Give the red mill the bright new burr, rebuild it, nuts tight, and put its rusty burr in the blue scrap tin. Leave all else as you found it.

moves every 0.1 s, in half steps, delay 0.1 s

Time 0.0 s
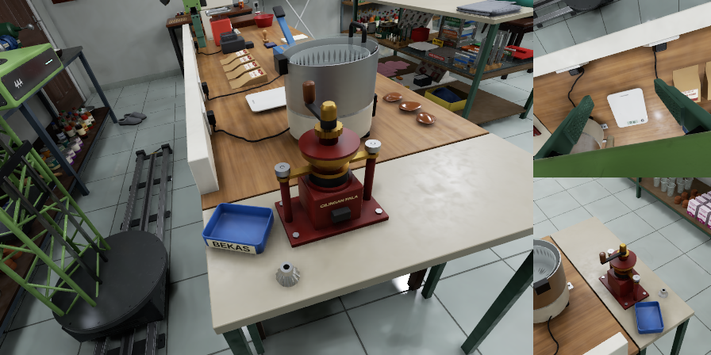C539 R439552507500600500477500597104e407379490

hold
B500497498
B500488493
B500475487
B501462480
B502453474
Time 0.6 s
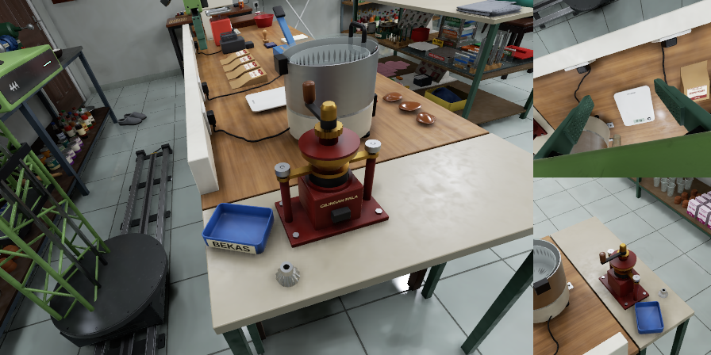C539 R444552493500600500481500598104e411379477

B502446470
B503441468
B506438467
B507439467
B508443468
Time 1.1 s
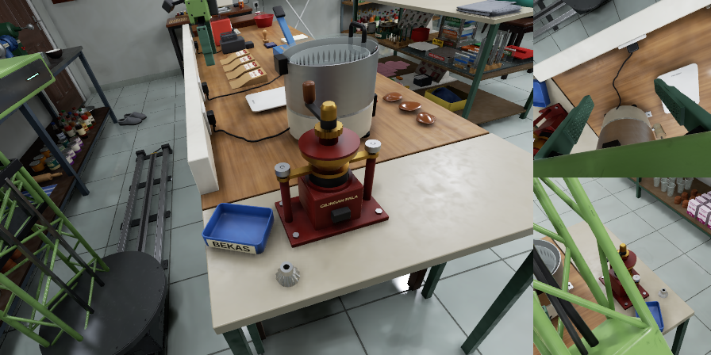C539 R459553444500600500492500600104e424379432

B509450472
B508458477
B506468482
B504480488
B502492495
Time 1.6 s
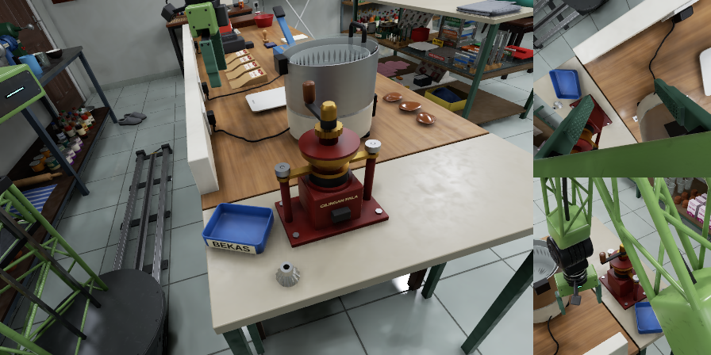C539 R467552410500600500500500600104e432379401

hold
hold
hold
hold
hold
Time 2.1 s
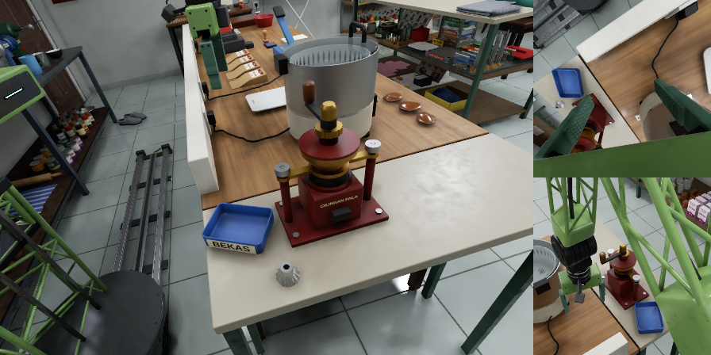C539 R467553410500600500500500600104e432379401

hold
R505476494500512500500
R512452487500526500500
R521444478500544500500
R530456471500560500460
R539470468500568500460
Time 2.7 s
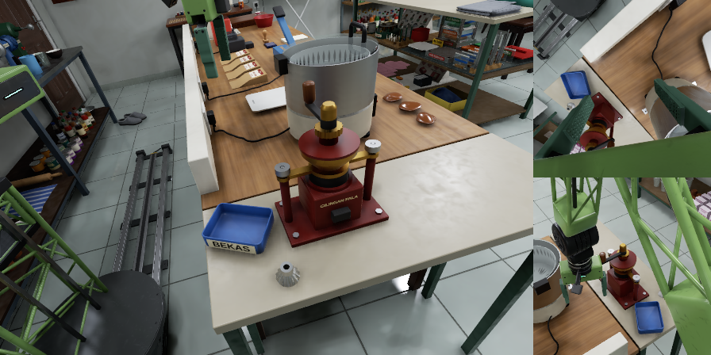C539 R470543407500600500525500597104e426373396

R537476464500570500460
R537482464500570500460
R540488463500570500460
R540490463500570500468
R538492462500568500500
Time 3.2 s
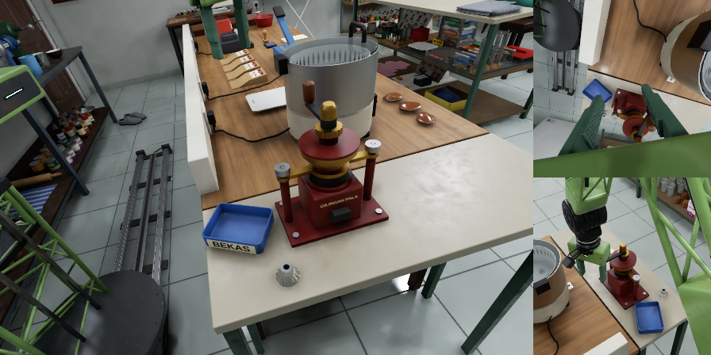C539 R481538397500600500578500562047e427373388

R538494462500568500500
R538496462499570499500
R540498463499570499500
R540500463500570500500
R541502462500570500500
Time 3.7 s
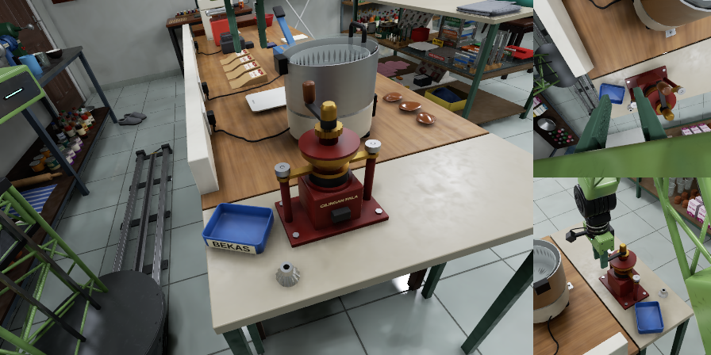C539 R491537387500600500600500502036e431376381

R540504461500570500500
R538504462500570500500
R538504462499570499500
R538504462499568499500
R540506463500568500500
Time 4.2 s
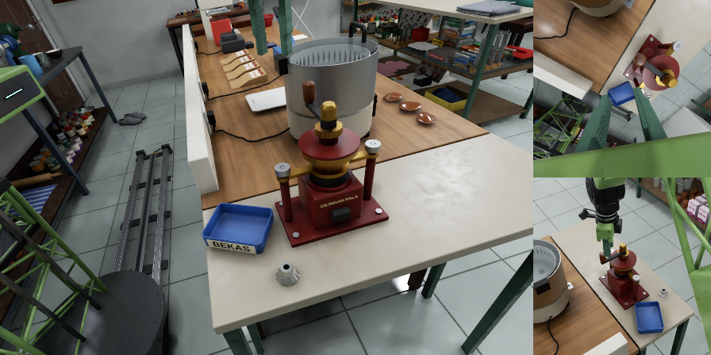C539 R501538377500600500581500441036e436380374

R540508463500570500500
R541508462500570500500
R543510458500566500500
R547516453499560499500
R540520463499540499500
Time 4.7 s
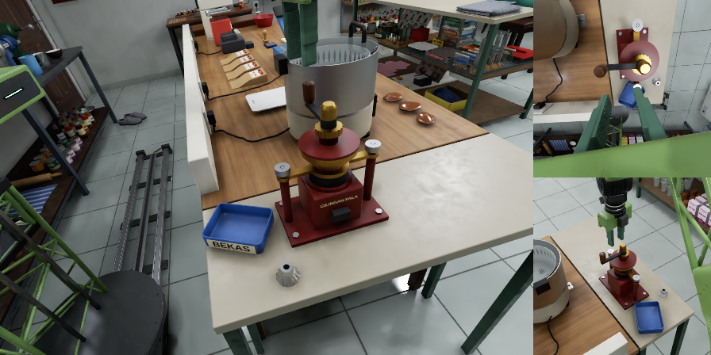C539 R513540366500600500531501405036e443386367

R526518475500520500500
R512512487
hold
hold
hold
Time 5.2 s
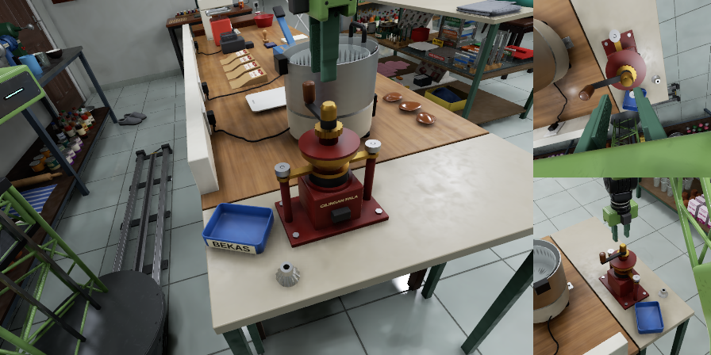C539 R517543361499600500517500401036e446390364

hold
R504520496
R507542490499502499500
R510556487
R507556487
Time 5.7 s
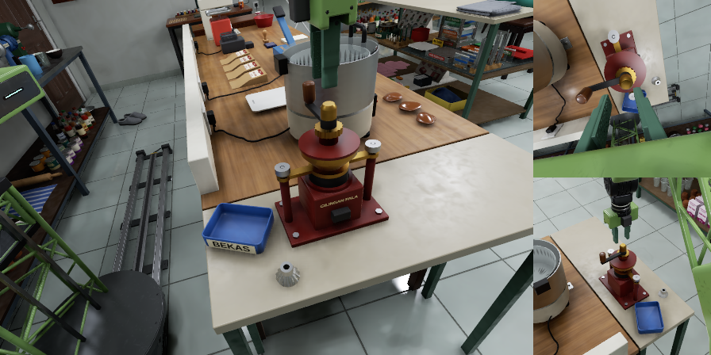C539 R518549360500600500516500401036e450394363

R504550493
R503546497
R500526500
hold
hold
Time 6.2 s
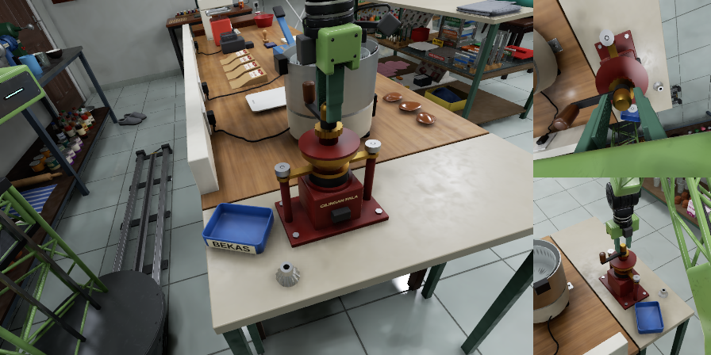C539 R519560358500600500516500401036e455400362

R500500500500500500483
hold
hold
hold
hold
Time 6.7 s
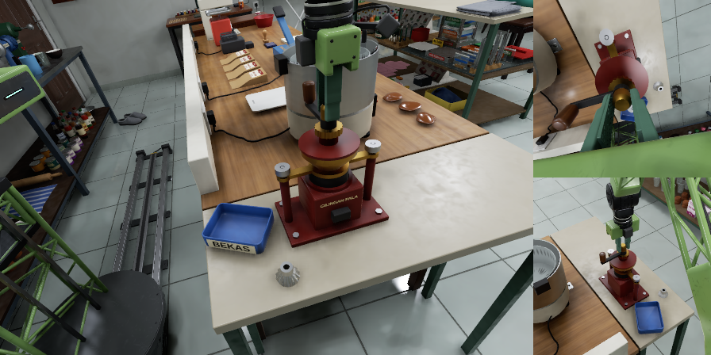C539 R519560358500600500516499401026e455400362

R500498500500500500492
hold
hold
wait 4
R500496500500466500500
R500496500500432500500
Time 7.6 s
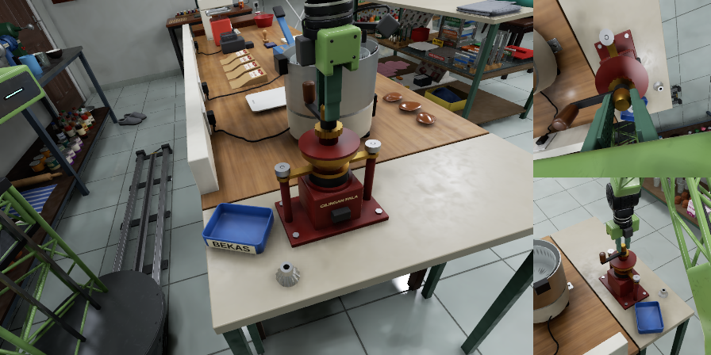C539 R519560358500600500525500403027e455400362

R500498500500416500500
R500498500500416500500
R500498500500416500500
R500498500500414500500
R500498500500414500500
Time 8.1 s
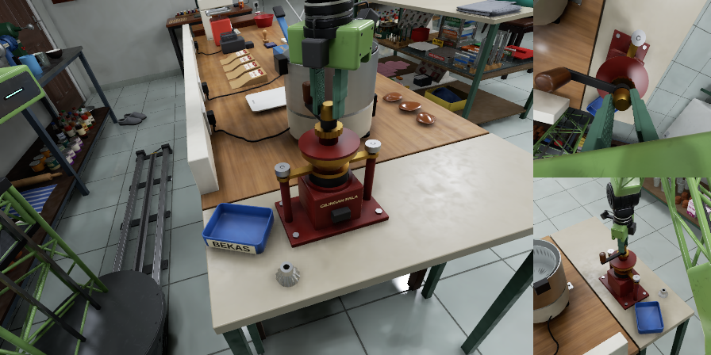C539 R519560358500600500585500448026e455400362

R500498500500416500500
R500498500500418500500
R500498500500418500500
R500498500500416500500
R500498500500416500500
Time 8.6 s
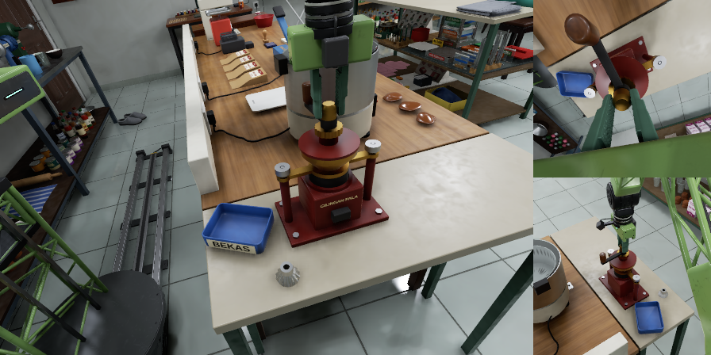C539 R519560358500600500598500522026e455400362

R500498500500416500500
R499498501500416500500
R499498501500416500500
R500498500500416500500
R500498500500416500500
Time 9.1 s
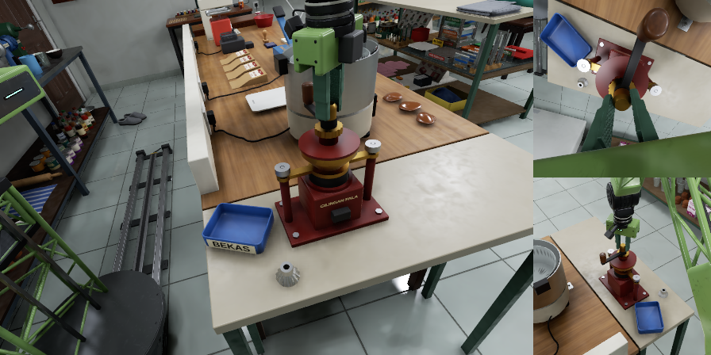C539 R519559358500600500554500584026e455400362

R500498500500418500500
R500498500500418500500
R500498500500416500500
R500498500500416500500
R500498500500416500500
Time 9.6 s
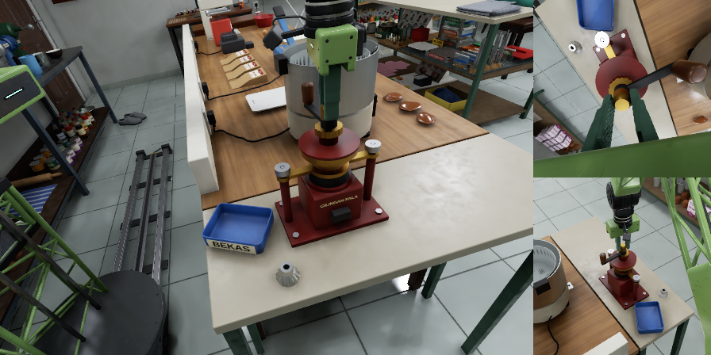C539 R519559358500600500480500598026e455400362

R500498500500416500500
R500498500500416500500
R500498500500416500500
R500498500500418500500
R500498500500418500500
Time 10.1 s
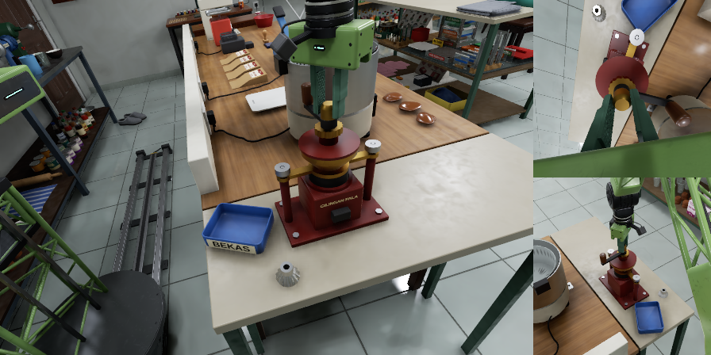C539 R519559358500600500417500556026e455400362

R500498500500416500500
R500498500500416500500
R500498500500416500500
R500498500500416500500
R500498500500416500500
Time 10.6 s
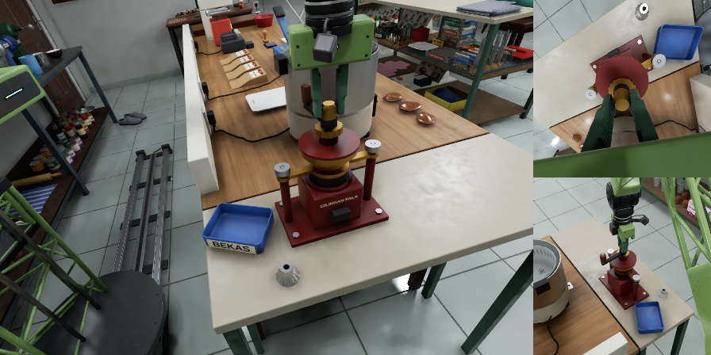C539 R519559358500600500402500482026e455400362

R500498500500418500500
R500498500500418500500
R500498500500416500500
R500498500500416500500
R500498500500416500500
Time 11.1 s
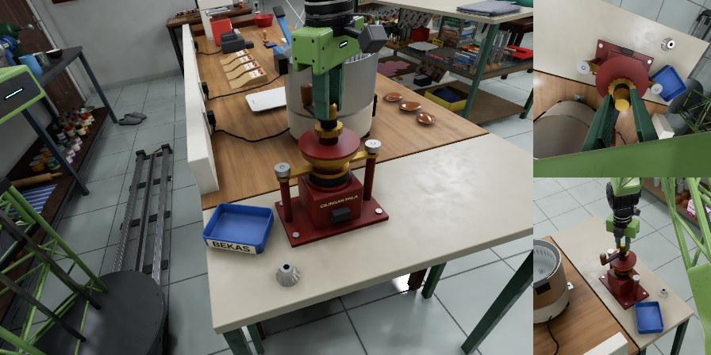C539 R519559358500600500442500419026e455400362

R500498500500426500500
R500498500500458500500
R500498500500486500500
hold
hold
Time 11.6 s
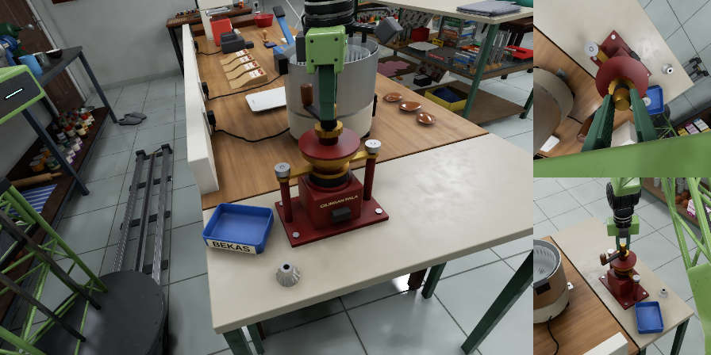C539 R519559358500600500473500404026e455400362

R500498500500500500510
hold
hold
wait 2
R500500500
R500500500500512500500
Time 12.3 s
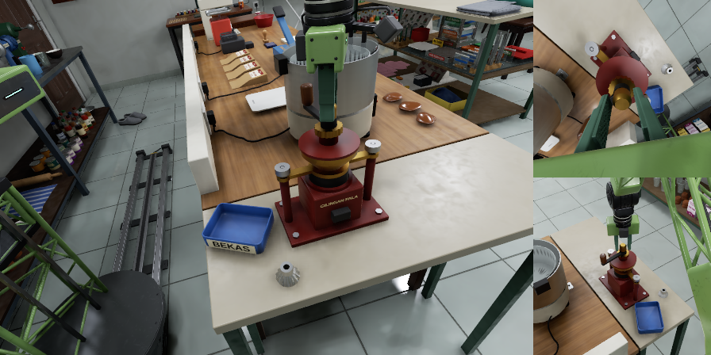C539 R519559358500600500473500404036e454400362

R500500500500542500500
R500500500500570500500
R500500500500582500500
R500500500500582500500
R500500500500582500500
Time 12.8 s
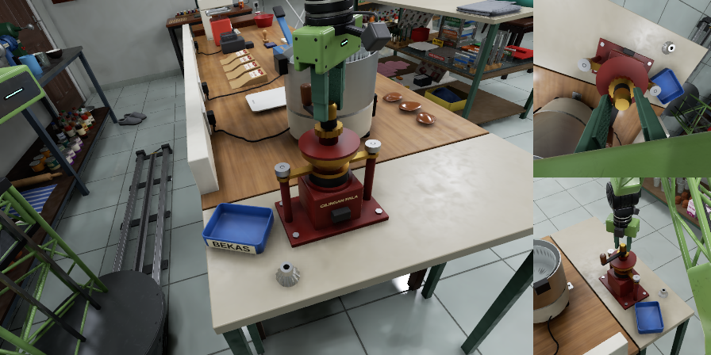C539 R519559358500600500424500435036e454400362

R500500500500584500500
R500500500500584500500
R500500500500584500500
R500500500500582500500
R500500500500582500500
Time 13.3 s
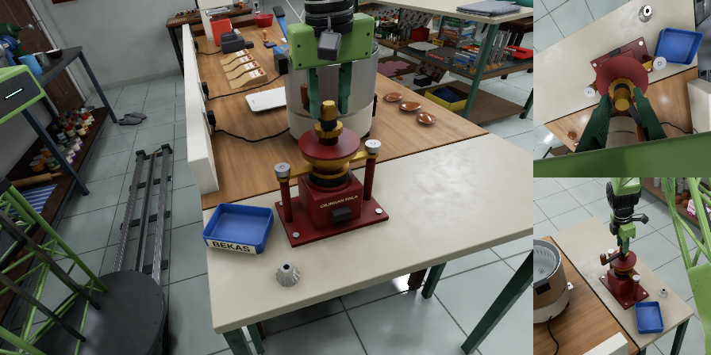C539 R519559358500600500400500506036e454400362

R500500500500584500500
R500500500500584500500
R500500500500584500500
R500500500500582500500
R500500500500582500500
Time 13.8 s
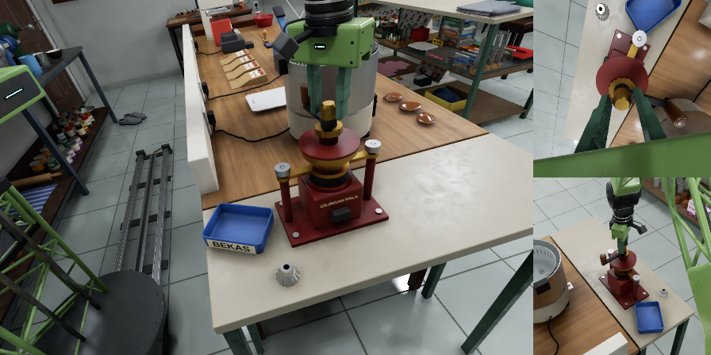C539 R519559358500600500433500574036e454400362

R500500500500584500500
R500500500500584500500
R500500500500584500500
R500500500500584500500
R500500500500582500500
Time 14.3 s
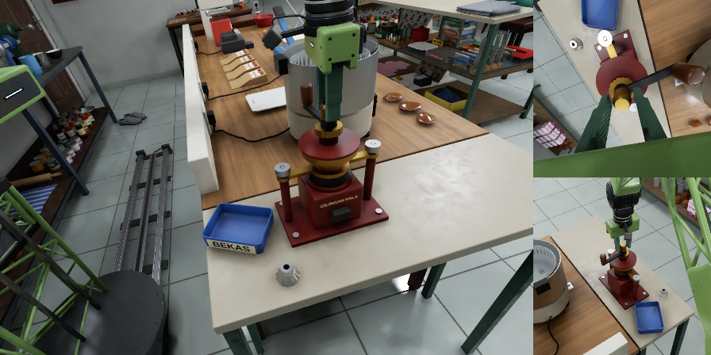C539 R519559358500600500505500600036e455400362

R500500500500582500500
R500500500500584500500
R500500500500584500500
R500500500500582500500
R500500500500582500500
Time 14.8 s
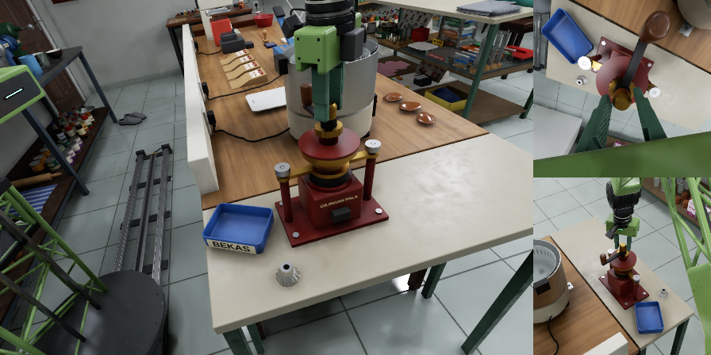C539 R519559358500600500573500569036e455400362

R500500500500584500500
R500500500500584500500
R500500500500584500500
R500500500500584500500
R500500500500582500500
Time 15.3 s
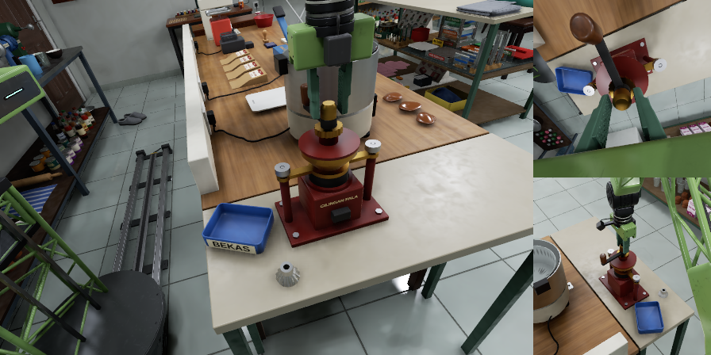C539 R519559358500600500600500498036e455400362

R500500500500582500500
R500500500500584500500
R500500500499584499500
R500500500499582499500
R500500500500582500500
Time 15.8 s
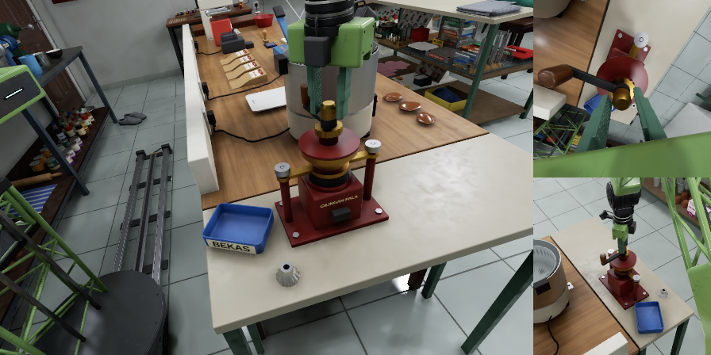C539 R519559358500600500570500429036e454400362

R500500500500584500500
R500500500500584500500
R499500501500568500483
R500500500500536500500
hold
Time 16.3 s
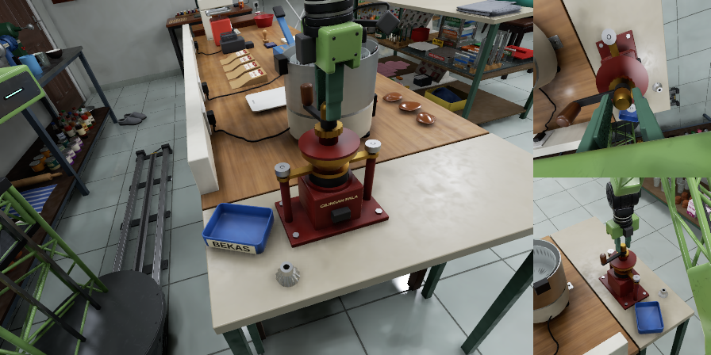C539 R519559358500600500516500401027e454400362

hold
hold
hold
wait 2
R500500500500466500500
R500500500500430500500
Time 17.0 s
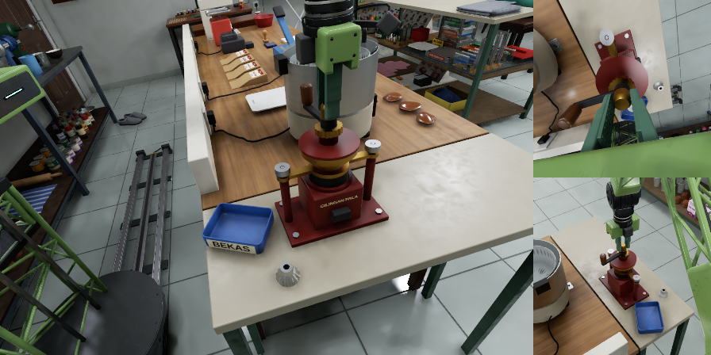C539 R519559358500600500525500403026e455400362

R500498500500418500500
R500498500500418500500
R500498500500416500500
R500498500500416500500
R500498500500416500500
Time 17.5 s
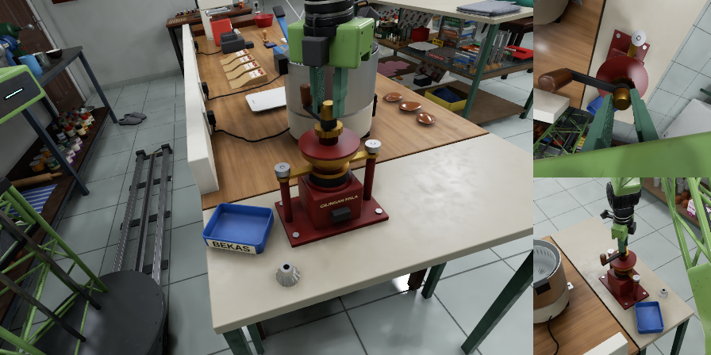C539 R519559358500600500585500448026e454400362

R500498500500416500500
R500498500500416500500
R500498500500418500500
R499498501500418500500
R499498501500416500500
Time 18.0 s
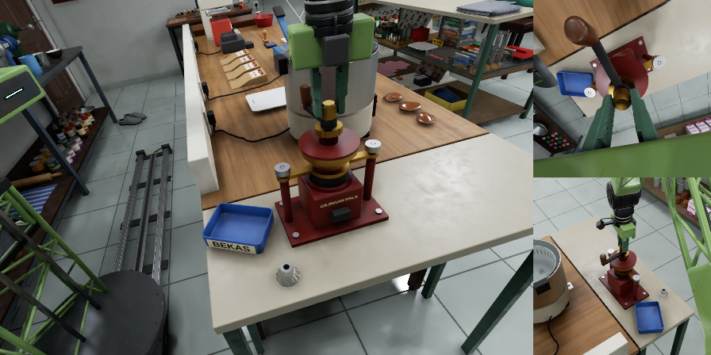C539 R519559358500600500598500522026e454400362

R499498501500416500500
R500498500500416500500
R499498501500416500500
R499498501500416500500
R499498501500418500500
